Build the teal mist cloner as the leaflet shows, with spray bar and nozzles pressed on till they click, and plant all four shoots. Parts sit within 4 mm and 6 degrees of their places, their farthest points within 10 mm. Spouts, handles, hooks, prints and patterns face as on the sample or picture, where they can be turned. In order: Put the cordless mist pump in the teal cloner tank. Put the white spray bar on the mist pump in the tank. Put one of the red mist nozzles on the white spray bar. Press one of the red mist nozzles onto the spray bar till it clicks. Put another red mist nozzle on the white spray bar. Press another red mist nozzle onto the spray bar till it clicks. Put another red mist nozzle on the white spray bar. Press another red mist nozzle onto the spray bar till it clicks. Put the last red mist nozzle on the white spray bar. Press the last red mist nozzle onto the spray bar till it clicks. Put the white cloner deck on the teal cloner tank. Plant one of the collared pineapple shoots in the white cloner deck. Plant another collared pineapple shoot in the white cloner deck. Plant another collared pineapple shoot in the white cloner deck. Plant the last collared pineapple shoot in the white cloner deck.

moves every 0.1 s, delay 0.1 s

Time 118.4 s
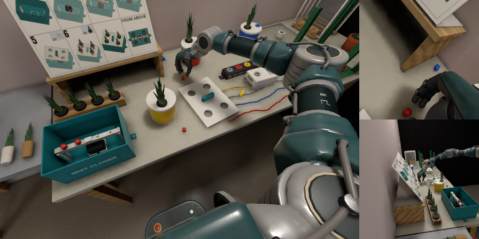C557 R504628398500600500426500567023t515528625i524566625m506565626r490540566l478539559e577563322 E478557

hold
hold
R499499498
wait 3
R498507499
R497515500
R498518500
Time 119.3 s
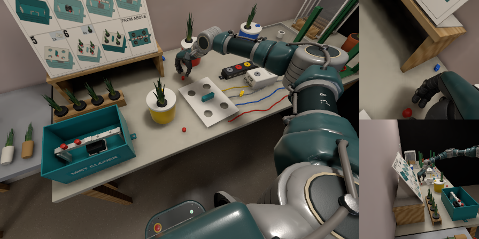C557 R504629398500600500426500567023t515528625i524566625m506565626r490540566l478539559e577563323 E478557

R499514499t500504500i500497500m500497500
R499508498t500506500i500495500m500494500
R499502498t500506500i500495500
Rt500506500i500495500m500494500
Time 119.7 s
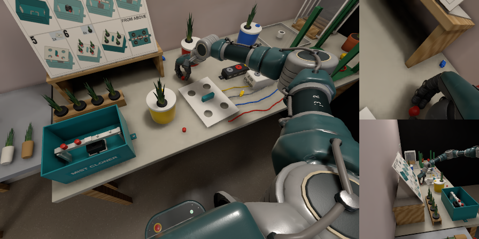C558 R503636398500600500426500567017t515531625i524563626m506563626r490540566l478539559e575566323 E478557

Rt500503500m500498500
Rt500505498i499498499m500497498r500500499
Rr500500497l501500498
R500498499t500507498i499497499m500495498
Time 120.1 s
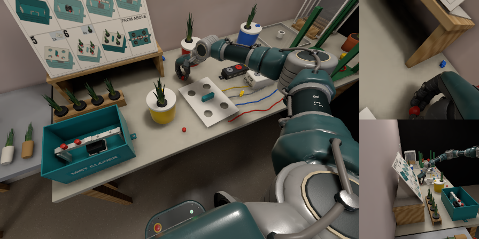C557 R503636398500600500426500567010t515534625i524559626m507559626r490540566l478539559e575566323 E478557

R499489498t500506499r500500497l501500497
R498477497
R493463491e506482500
R487455484i500498500r499501498l500501499
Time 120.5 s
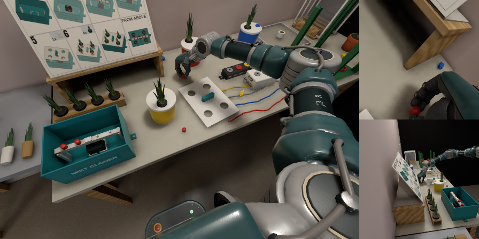C558 R503632398500600500426500567009t515534625i523559625m507559625r490540562l479539556e576565322 E478557

R480455475
R474461468
R470468463
R468473460
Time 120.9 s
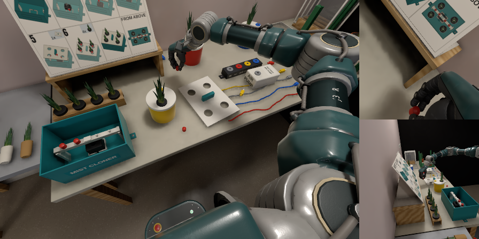C557 R496612388500600500426500567009t515534625i524559626m507559625r490541561l479540555e579555322 E478557

R466479458
R465482457e491491505
R465485456e486489507
R464487455
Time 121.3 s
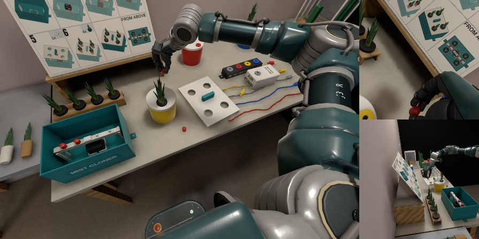C557 R482603371500600500426500567009t515534625i524559626m507559625r490541561l479540555e577551323 E478557

R464491455
R464491455
R464492455
R464493455e468491510
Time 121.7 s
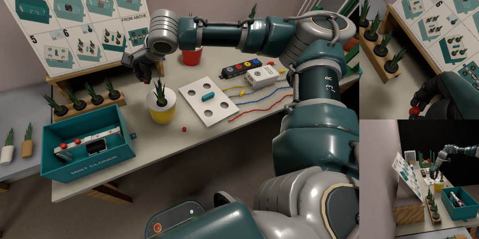C557 R467599352500600500426500567009t515534625i524559626m507559625r490541561l479540555e568549327 E478557

R464494455e465492510
R464493455e460494509
R463496455e455494507
R464501454
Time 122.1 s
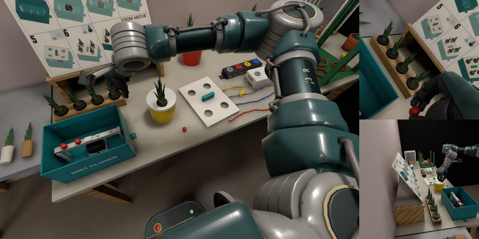C557 R452596333500600500426500567009t515534625i524559626m507559625r490541561l479540555e553546332 E478557

R464505455
R466511457
R472522465m499497499
R480530474
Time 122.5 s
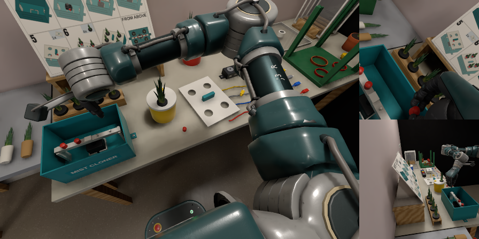C557 R437598314500600500426500567009t515534625i524559626m507559625r490541561l479540555e532545333 E478557

R489529486e484516499
R496522494e493512500
R499512498e499507500
Re501503501
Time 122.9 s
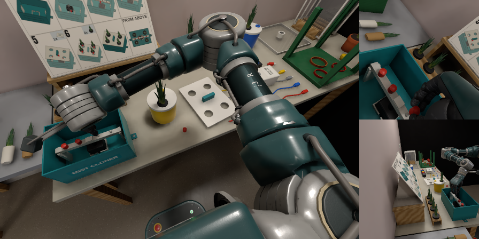C557 R431610307500600500426500567009t515534625i524559626m506559626r490541561l479540555e523552332 E478557

hold
hold
R500503498
R500506498
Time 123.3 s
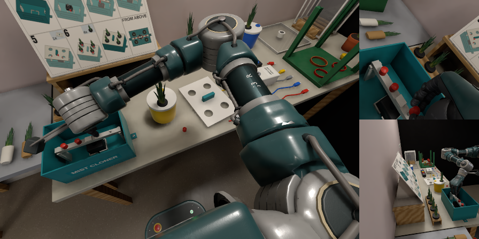C557 R431611307500600500425500567009t515534625i524559626m506559626r490541561l479540555e523553332 E478557

R500507499
R499505499
R499503499
hold
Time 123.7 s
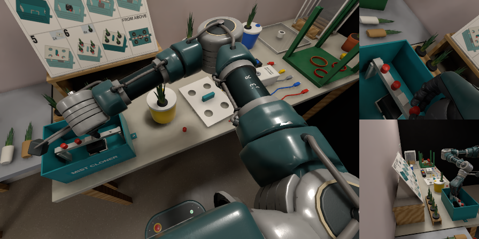C557 R431613307500600500426500567009t515534625i524559626m506559626r490541561l479540555e522554332 E478557

hold
hold
R500500499500499500500t500503499i500499499m500498499
Rt500501500i500499500m500499500
R500500499500499500500t500499500i500501500m500501500
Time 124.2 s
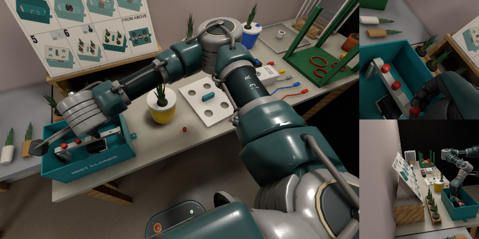C557 R431614307500600500425500566009t515534625i524559626m506559626r490541561l479540555e523554332 E478557

Rt500498500i500502500m500502500
Rt500498500i500503500m500503500
Rt500497500i500504500m500503500
Rt500496500i500505500m500504500r500500502l500500501
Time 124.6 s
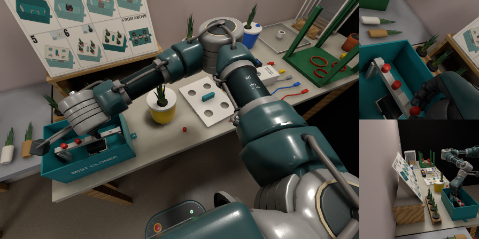C557 R431614307500600500425500566013t515532625i524560626m506561626r490541561l479540555e523554332 E478557

Ri500503500l500499503
R499494498500501500500
R499489499t500500499r500500502l501499503
R498488499r500500502
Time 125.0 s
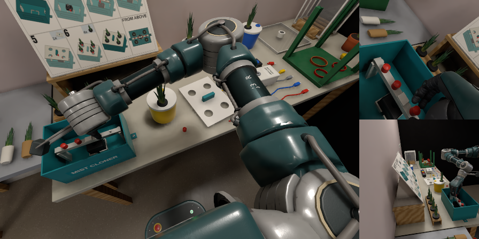C557 R431613307500600499425500566021t515529625i524565626m506564626r490541563l478540557e523554332 E478557

R498491500t500506500i500496500m500496500r500500503
R498495501t500505500i500494500m500494500l500500501
R498498501t500505500i500494500
R498500500t500505500i500493500m500494500
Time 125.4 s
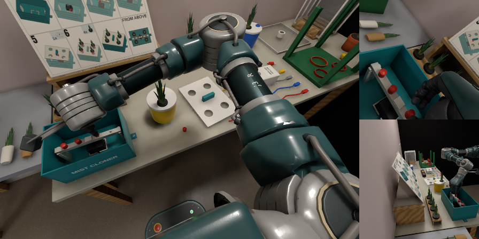C557 R431609308500600499425500566014t515532625i524562626m506561626r490540566l479539559e523552332 E478557

Rt500505500i500493500m500494500
Rt500505500i500493500m500494500
Rt500505499i500495499m500494499
Rt500505500
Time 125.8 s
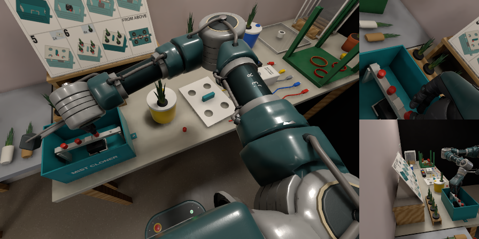C557 R430609308500600499425500566001t515538625i524554626m506554626r490540566l478539560e523552332 E478557

Rt500503499i499497499m500498499
Rt501508497i498495498m500496498r500500498l500500498
Rt502514494i498492497m500493496r500500497l501500497
Rt501506498i499496499m500497499
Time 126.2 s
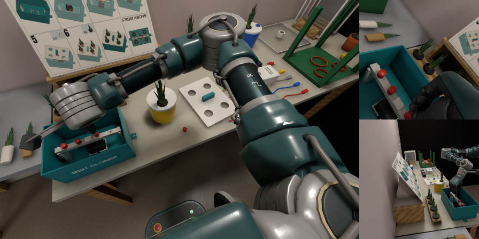C557 R430609308500600499425500566000t515542624i523550625m506550625r490540565l478539559e523552332 E478557

Rt500502500i500499500m500499500r500500497l501501497
Rr500500497
R500501499t500503499i499498499l500500498
Rm500498499r500501498l500500499
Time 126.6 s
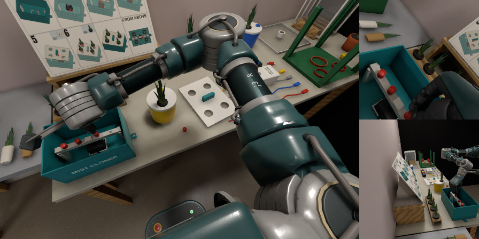C557 R430609308500600499425500566000t515541624i524550626m507551625r490540561l479540555e523552332 E478557

Rr500501500
Rr500501500
hold
R499501499
R499503499m499498499
R499504498
R499504498
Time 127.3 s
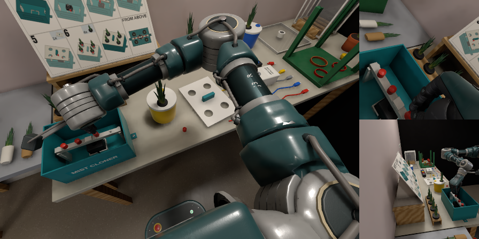C557 R430610308500600499425500566000t515541624i524550625m507550625r490541560l479540555e523553332 E478557

R499509499i500496499m500498499
R501519499e498508501
R502522499t501507498i499495498m500497498
R501518500500500499500m500497499
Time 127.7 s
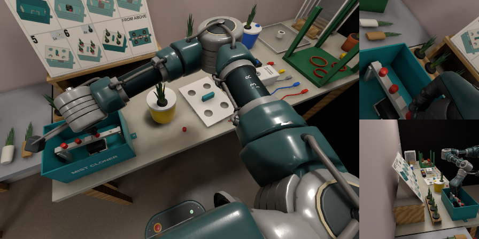C557 R430613309499600500425500566000t514541624i524549625m506550625r490541560l479540555e522554333 E478557

hold
Rr500500501
hold
R500512500
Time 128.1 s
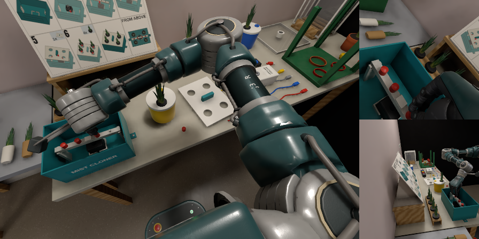C557 R429613309499600500425499566000t515541624i524548625m506550625r490541561l479540555e521554333 E478557

R500503500
R500489500500503499500t501505498i499498499m500498499l500500501
R501470499500510500500t501498500i500505501m500505500r500500502l500500502
R505460494501514500500t500489500i500513501m500513500l500500503e493474498
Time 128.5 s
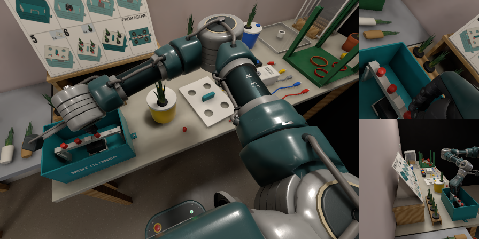C557 R431609309500600499428501569000t515542624i524549625m506550625r490541561l478540555e522553332 E478557

R512463490501516500500t500487500i501514500m500514500r500500502
R519476487500516500500t500489501i500512500r500500502l500500502
R527491484500514500500r500500502
R535503484500514499500
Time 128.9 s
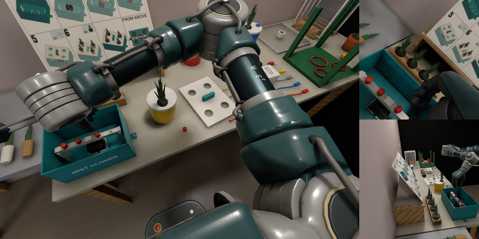C557 R437596305500600500445500584019t515530624i524564625m506564625r490541564l478540558e520544331 E478557

R543510489500516499500r500499501e512501502
R547515496500518499500r500499501l501499501e520491503
R548516503500518499500e525483502
R548516509500518499500e529486501
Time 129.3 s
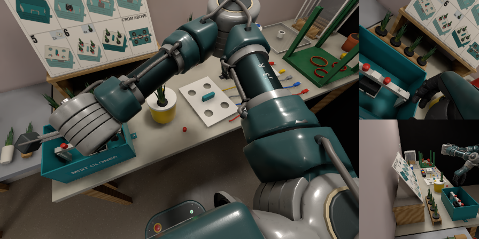C557 R456601302500600500467500594022t515528625i524565626m507565625r490540566l479539559e525542332 E478557

R547516514500518499500e533493501
R546516517500518499500e536492500
R545515519500518499500e537496498
R545515519500518499500e543504498
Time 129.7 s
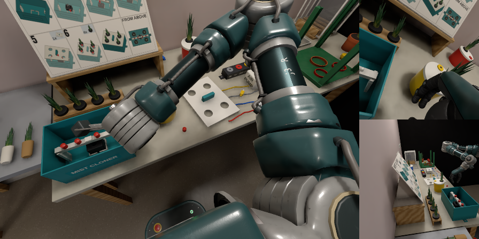C557 R476608309500600500494500600022t515528625i524565626m507565625r490540566l479539560e539538332 E478557

R544515521500518499500e546510496
R543516522500518499500e545511493
R540518521501518499500e540514492
R534521517501518500500e530515492
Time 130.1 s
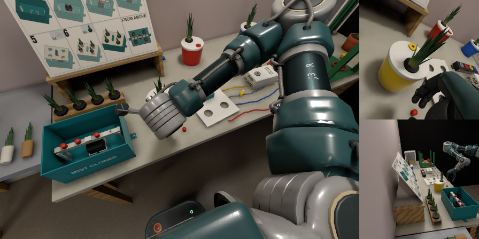C557 R495615319500600499520501598022t515528625i524565626m507565625r490540566l479539560e557541330 E478557

R526525513500517500500
R516525508500514499500
R506521503500510499500
R500514500501505500500
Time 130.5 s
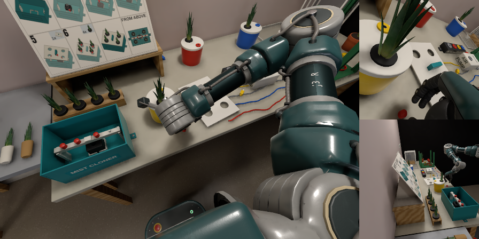C557 R505625324500600499542501591022t515528625i524565626m507565625r490540566l479539560e566548328 E478557

R499506499501502500500
hold
hold
R498508499
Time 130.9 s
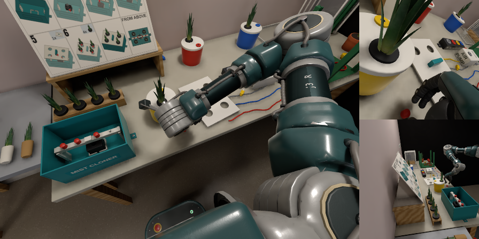C557 R505627324500600500545500589022t515528625i524565626m507565625r490540566l479539560e565550329 E478557

R497516500
R498518500
R499515500t500504500i500496500m500498501e496505501
R500509499t500506500i500494500m500496501e498503500
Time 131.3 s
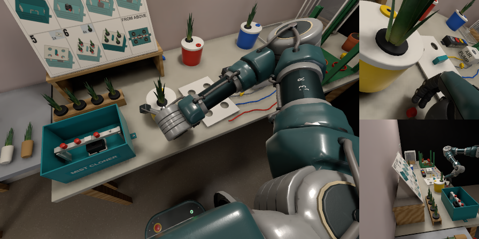C557 R504633324500600500545500589022t515528625i524565626m507565625r490540566l479539560e563554329 E478557

R499503499t500506500i500494500m500495500e500501500
Rt500506500i500494500m500494500
Rt500503499i499498499m500498499
R500500499t500505498i499498499m500498499r500500498l500500498
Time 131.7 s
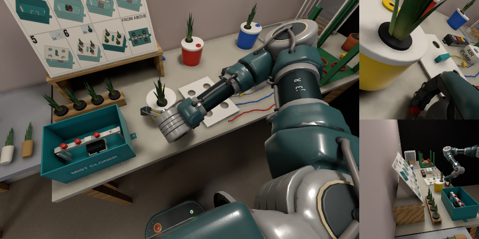C557 R504635325500600500545500589010t515534625i524559626m507560626r490540566l479539560e562555330 E478557

Rr500500497
R500498498t500506498i500496499m500496499l500500497
R499489498500498500500t500505499r500500497
R499479499500495500500r500501498l500501498
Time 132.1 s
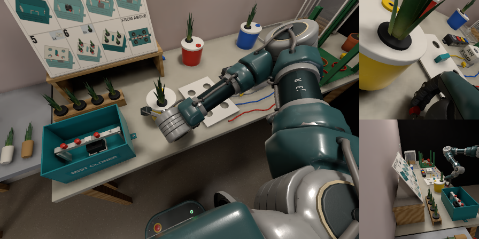C557 R504635324500600500545500589009t515535624i524558625m507560626r490540563l479539557e562555330 E478557

R496467497500489500500
R491460493500484500500e511473495
R482461488500481500500e499473497
R473466483500481500500e486477501
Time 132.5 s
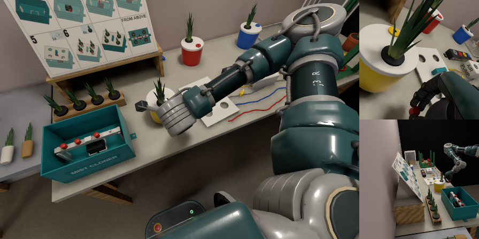C557 R502621323500600500528500596009t515534625i524557625m507559626r490541561l478540555e566547328 E478557

R465472479500481500500e475481505
R459476476500480500500e465483506
R455479474500480500500e460485506
R453481474500480500500e458486504
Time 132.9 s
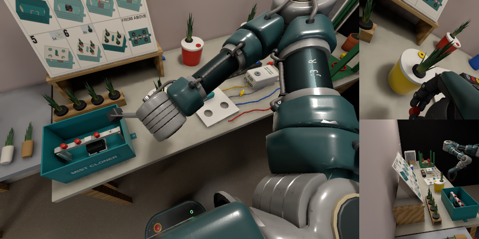C557 R486609314500600500499500600009t515534625i524557625m507559626r490541561l478540555e556537330 E478557

R453481476500481501500e461487501
R452481480500481501500e466488499
R451481486499480500500e471489497
R450482492499480500500e477491497
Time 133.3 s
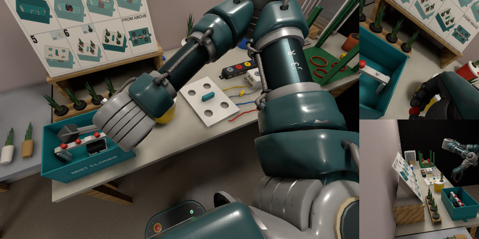C557 R466601305500600500470500595009t515534625i524557625m507559626r490541561l478540555e538531331 E478557

R452484504500482501500t501506499i499498500r500500499e486495498
R456488514500484501500e492499499
R466498518500485501500
R475511516500485501500
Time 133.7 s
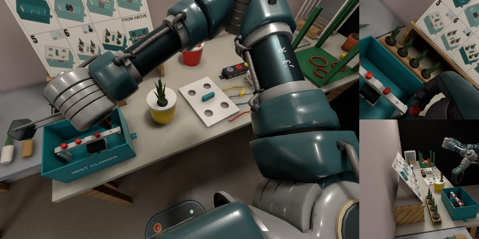C557 R446595308501600500446501584009t515534625i524558626m507559626r490541561l478540555e530528330 E478557

R486527511500484501500
R493537505500484501500
R498534502500488501500
R500525500500493501500e503515502
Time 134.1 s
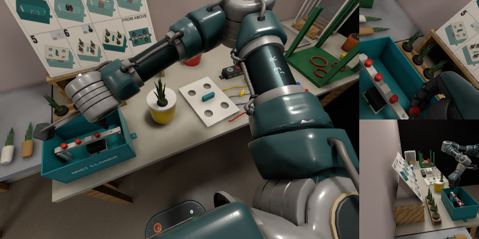C557 R441607311500600499428501569009t516534625i524558626m507559626r490541561l478540555e531537332 E478557

R500513499
hold
hold
hold
R501503500
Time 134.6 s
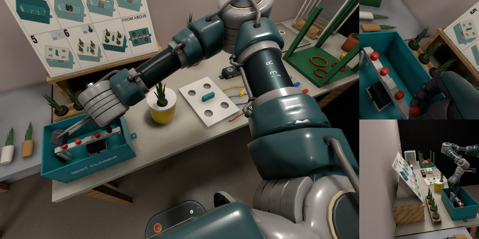C557 R441611312499600499425500567009t516534625i524558626m507559626r490541561l478540555e532540332 E478557

R501506500
R500506499
R499504499
R499502499
